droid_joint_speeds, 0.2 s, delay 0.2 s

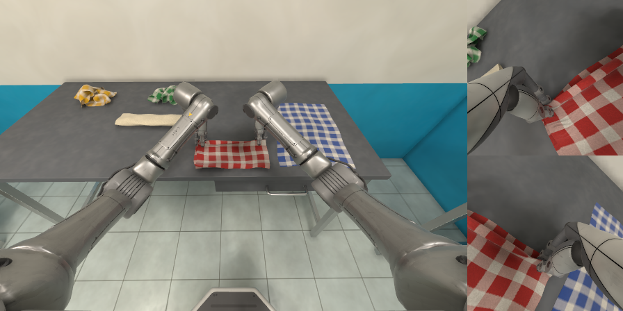R joints 50 15 -31 78 30 -98 40, 716 -108 831, -37 0 -93, 93 1 -37, 0, tips 17 42 136, 24 57 137, 8 56 136, -12 52 131. L joints 47 16 -28 81 28 -100 38, 706 131 830, -37 0 -93, -93 0 37, 0, tips 17 -41 136, 25 -55 136, 7 -59 137, -11 -52 131. Torso joints 690. Base. Head 0 48. Camera 136 0 1386, 67 0 -75, 0 -100 0

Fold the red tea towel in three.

[0.00, 0.00, 0.00, 0.00, 0.00, 0.00, 0.00, 0.92, 0.000, -0.025, 0.004, 0.001, 0.025, -0.001, -0.004, 0.013, -0.001, 0.000, 0.011, -0.001, 0.00, 0.00, 0.00, 0.00, 0.00, 0.00, 0.00, 0.92, 0.000, 0.026, 0.005, 0.000, -0.028, -0.001, -0.004, -0.017, -0.002, 0.000, -0.013, -0.001, 0.000, 0.000, 0.000, 0.00, 0.00, 0.00]
